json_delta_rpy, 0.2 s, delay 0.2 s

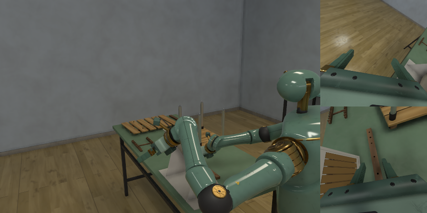R 679 -178 70, 65 -30 -70, -44 -90 -3, 48. L 549 412 359, 77 16 -62, 20 -98 -1, 110. Base. Camera -132 1108 828, 63 -72 -28, -76 -65 -4

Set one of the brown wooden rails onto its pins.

{"right": {"position": {"x": 0.4, "y": -0.3, "z": -0.5}}}
